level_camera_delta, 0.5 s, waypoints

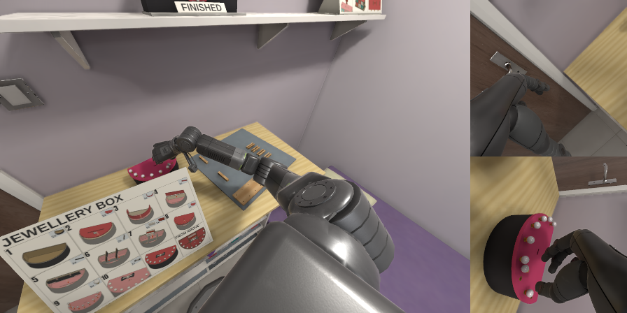R -296 501 493, -28 76 59, -90 0 -44, 25, tips 14 24 126, 23 72 128, 6 57 121, -10 40 66, -21 39 60. L -735 348 83, 1 100 -1, 35 -1 -94, 96, tips 15 13 123, 23 -104 125, 6 -106 126, -10 -40 66, -21 -39 59. Base. Head -47 43. Camera 629, 1 70 72, 100 -2 0

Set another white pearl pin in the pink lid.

R500500500500500500546t500464498i493534496m501486454r500500500l500500500 L500500500t500500500i500498500m500500500l500500500 B500500500
